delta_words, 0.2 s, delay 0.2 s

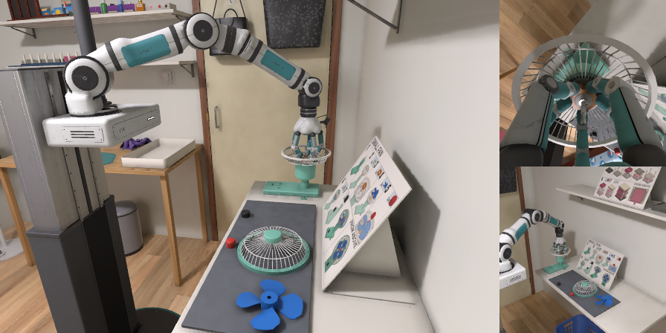R 204 355 1119, -1 100 1, -37 1 -93, 36, tips 0 -20 144, 21 -7 146, 19 19 146, -19 24 145, -23 -9 144. Base. Camera 1405, -1 33 94, 100 3 0

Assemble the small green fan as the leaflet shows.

R left 3 near 1 cw 3 tipright 1 open 2t500499500i501500500m500501500r500501500l499499500 B500500500
